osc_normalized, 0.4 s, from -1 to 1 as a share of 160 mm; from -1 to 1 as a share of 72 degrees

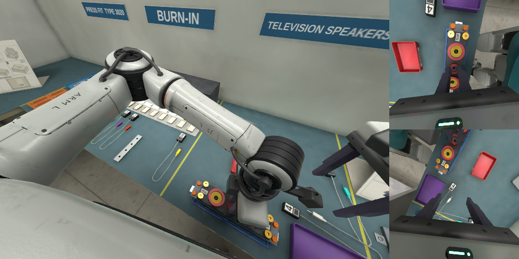R 338 -250 175, 0 0 -100, 98 21 0, 80. L 269 -58 66, 0 0 -100, -100 -8 0, 20. Base. Camera 145 24 497, 64 21 -74, 31 -95 0

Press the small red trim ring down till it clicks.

[0.000, 0.000, 0.000, 0.000, 0.000, 0.000, -0.25, 0.002, 0.285, 0.402, 0.002, -0.001, 0.000, -0.04, 0.000, 0.000, 0.000]
